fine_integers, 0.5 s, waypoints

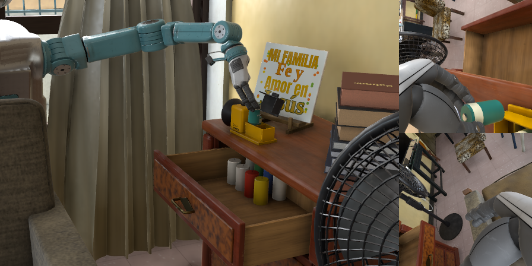R 420 -32 464, 21 91 -35, 83 -36 -42, 96, tips 15 -12 123, 21 106 124, 4 106 125. L 581 668 293, 18 47 -86, -83 54 13, 26, tips 15 -26 124, 21 -66 125, 4 -66 125. Camera 1929 -276 721, -83 47 -30, 49 87 2
42030,-3200,46396,-18409,-8613,-8719,9600,1501,-1199,12308,2122,10561,12426,403,10631,12533,58069,66787,29279,-12484,24007,4893,2561,1539,-2552,12427,2095,-6614,12529,415,-6611,12538

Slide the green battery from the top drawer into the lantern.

42024,-3212,46400,-18407,-8614,-8717,9600,1500,-1198,12309,2123,10560,12426,403,10630,12534,58133,69993,28543,-10373,24728,4446,1060,1564,-4164,12023,2040,-5553,12239,392,-5957,12343
